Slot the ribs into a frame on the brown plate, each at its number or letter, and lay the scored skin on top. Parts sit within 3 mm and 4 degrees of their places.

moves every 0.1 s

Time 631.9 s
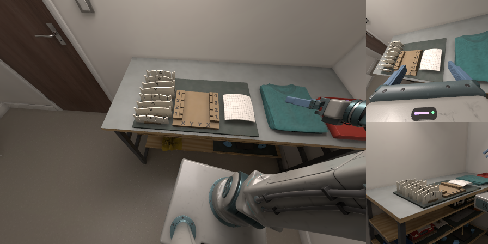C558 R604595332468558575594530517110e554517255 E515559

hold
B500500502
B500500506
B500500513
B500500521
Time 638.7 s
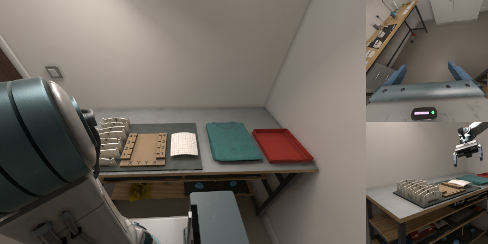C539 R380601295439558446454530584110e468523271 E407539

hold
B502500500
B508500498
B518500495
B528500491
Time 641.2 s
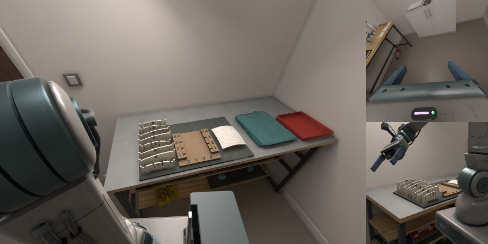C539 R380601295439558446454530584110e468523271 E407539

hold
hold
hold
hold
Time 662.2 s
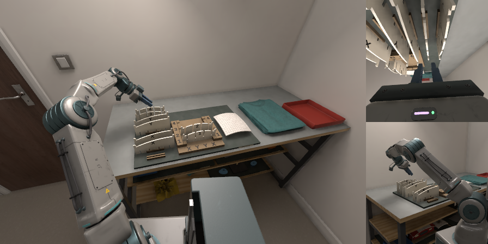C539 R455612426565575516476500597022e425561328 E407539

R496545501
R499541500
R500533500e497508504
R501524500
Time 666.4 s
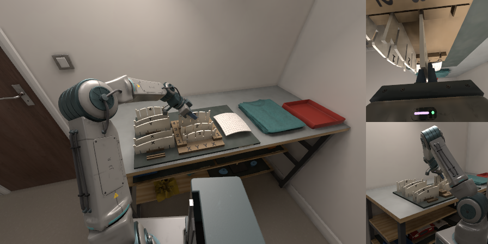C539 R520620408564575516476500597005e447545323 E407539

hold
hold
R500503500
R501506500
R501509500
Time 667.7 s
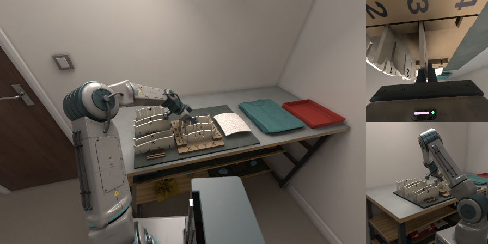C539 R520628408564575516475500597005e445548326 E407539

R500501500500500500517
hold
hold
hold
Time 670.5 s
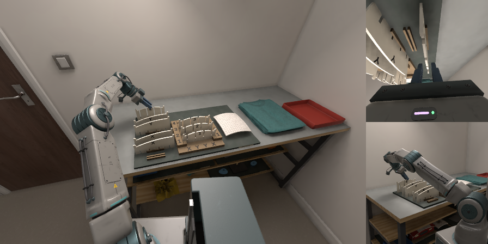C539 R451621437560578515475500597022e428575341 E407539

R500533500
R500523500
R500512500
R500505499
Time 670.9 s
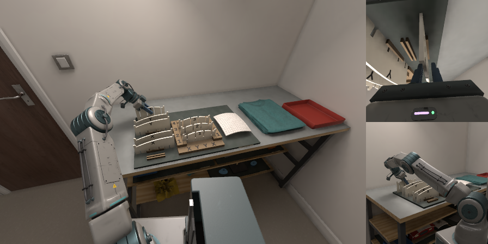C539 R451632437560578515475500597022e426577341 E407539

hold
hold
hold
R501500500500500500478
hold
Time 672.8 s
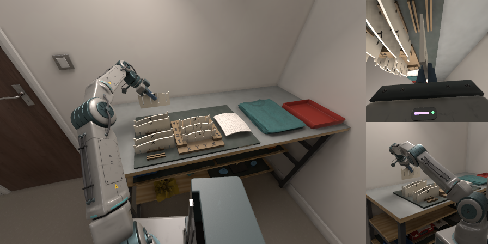C539 R464605434560578515475500597005e434565337 E407539

R553491486
R554495486
R554495486
R554495485
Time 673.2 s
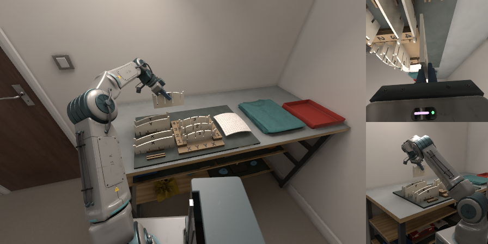C539 R486602429560578515475500597005e441555332 E407539

R554496485
R553499486e522486493
R549508487e520490495
R542521489
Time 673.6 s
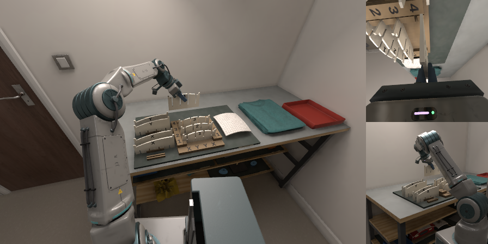C539 R508602423560578515475500597005e449549329 E407539

R529532492
R517537496
R507533498
R502524499
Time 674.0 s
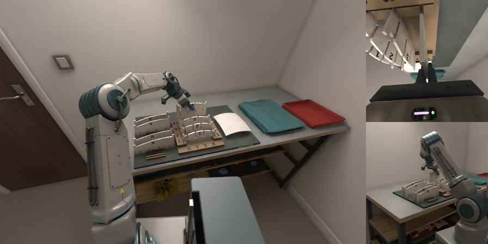C539 R517616421560578515475500597005e451551331 E407539

R500513500
R500505500
hold
hold
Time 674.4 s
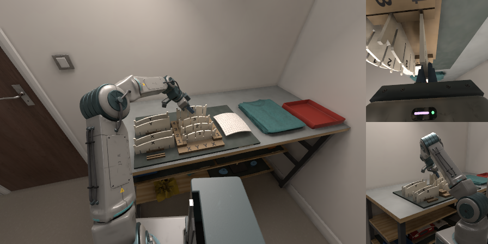C539 R517619421560578515475500597005e450552332 E407539

R500503499
R500506499
R500508500
R500509500
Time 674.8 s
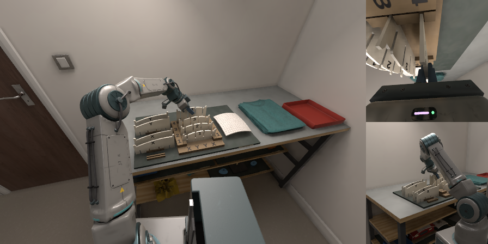C539 R517622421560578515475500597005e450553333 E407539

R500511500
R500512500
R500512500
R500510500
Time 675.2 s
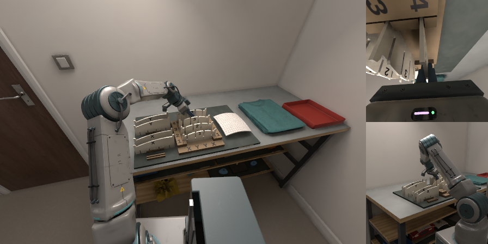C539 R517627421560578515475500597005e449554334 E407539

R500506500
hold
hold
R500501500500500500517
hold
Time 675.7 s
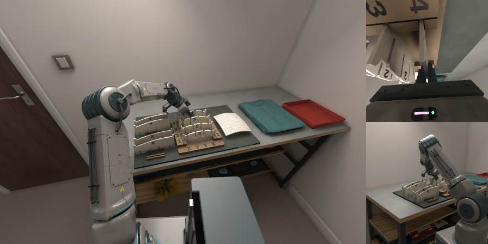C539 R517628421560578515475500597009e449555334 E407539

hold
hold
R500497499
R500492500
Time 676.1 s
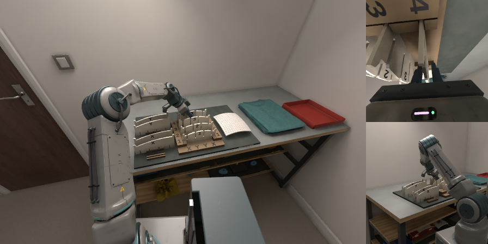C539 R517628421560578515475500597022e449555334 E407539

R500482500
R500471500
R500460499
R498453497
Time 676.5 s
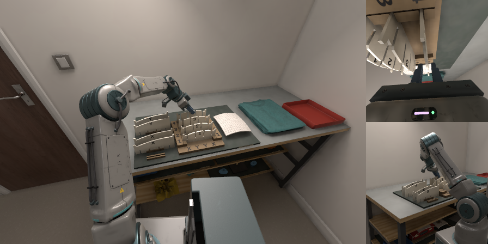C539 R517617421560578515475500597022e450551331 E407539

R492452491500500501500
R482457482499500502500
R472469472499500503500
R465485465499500504500
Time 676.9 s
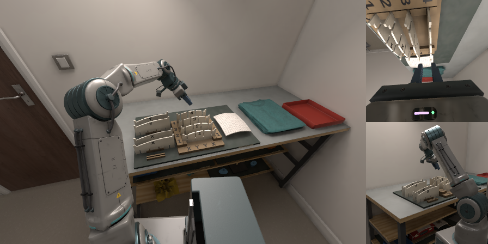C539 R510600414558580515475500597022e449543322 E407539

R462498462499500505500e495475460
R462504461498500505500
R462506461498501505500
R461506460498501505500
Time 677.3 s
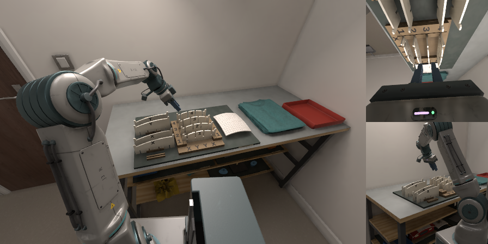C539 R495600398553584514475500597022e448533305 E407539

R461506460499500506500
R462506460499500506500
R462509462498500505500
R463514464498500505500
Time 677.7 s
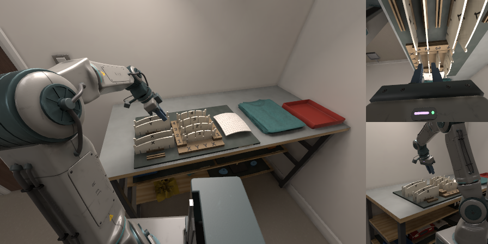C539 R479603382546588513475499597022e451527290 E407539

R469522469498500504500
R476532475499500503500
R483540484499500502500
R490544491
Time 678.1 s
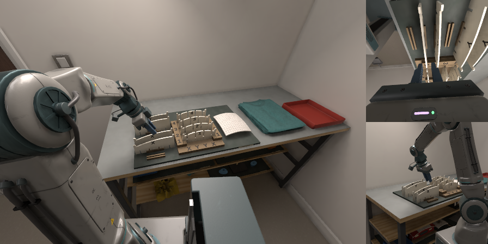C539 R469615371542590511475500597022e453526285 E407539

R496543496
R499538499500500501500
R500530500
R500520500
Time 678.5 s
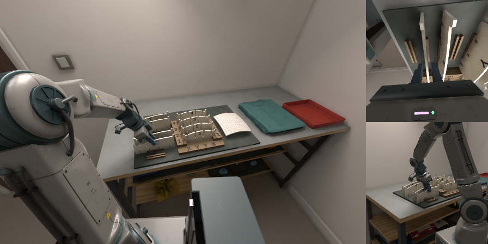C539 R468631370542590511475500597022e446529290 E407539

R500512500
hold
hold
hold
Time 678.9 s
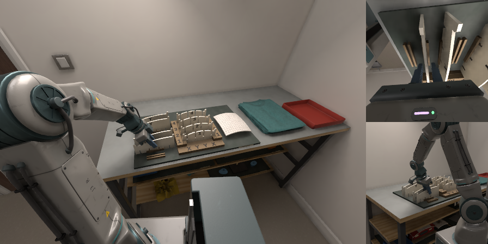C539 R468634370541590511475500597022e445529292 E407539

hold
R500500500500500500478
hold
hold
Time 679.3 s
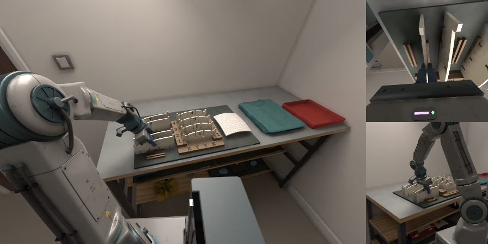C539 R468634370541590511475500597004e445529292 E407539

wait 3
R500499500
R500495500
R500488500
R500478500500501500500
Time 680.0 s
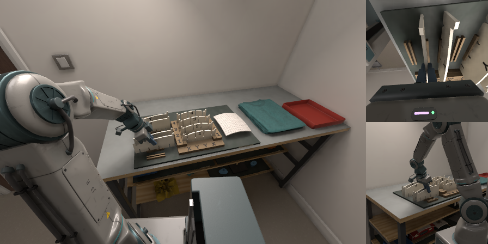C539 R468632370541590511475500597004e446529291 E407539

R501468500
R503458501500499500500
R506451503500496500500
R514454508500491500500
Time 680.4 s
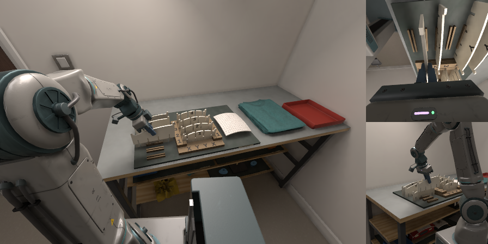C539 R469613371541590513472499596004e454526284 E407539

R522462513499486500500
R528474516500483499500
R529484516500482499500
R529493516500481500500
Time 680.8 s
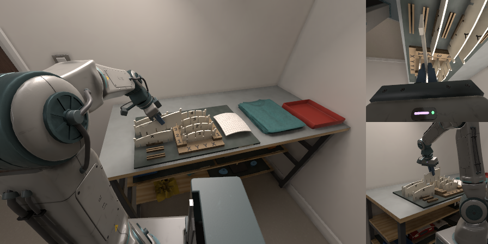C539 R480603377537590521450500586004e460524281 E407539

R529497516500481500500
R529498516501482500500
R528498515501482500500
R528498516500481500500
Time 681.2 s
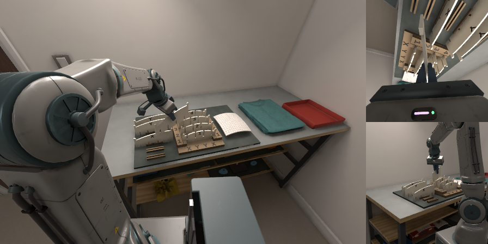C539 R492602384530590531429500570004e462524282 E407539

R528499516500481500500
R527499516500481500500
R527498515500481500500
R528498515500481499500
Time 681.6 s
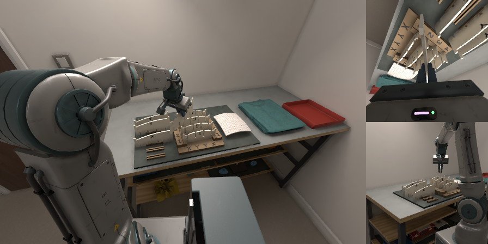C539 R503602390521591537413500549004e463525287 E407539

R528499515501481499500
R527499515501481500500
R527498515500481500500
R527498515500481500500
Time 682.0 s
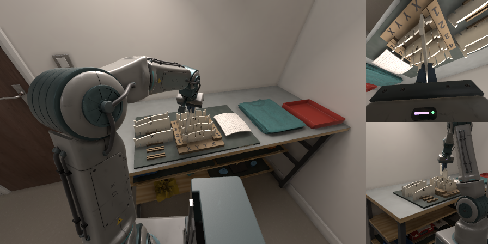C539 R515601397511590541403500524004e466528296 E407539

R527499514500481500500
R528498514500482500500
R528498514500482500500
R527498514501481500500
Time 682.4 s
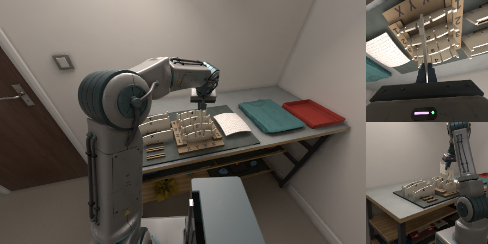C539 R526601403499591542400500499004e473532306 E407539

R527499513501481500500
R524504512501484500500
R520509510500487500500
R512512506500492499500
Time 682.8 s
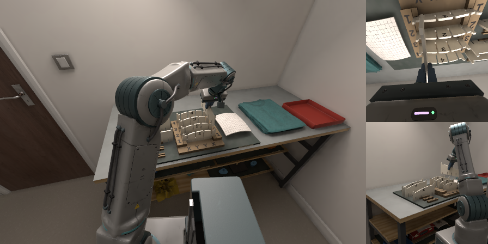C539 R535603407490590541403500477004e483538316 E407539

R505511502
R500507500
R500503500500500500500
hold
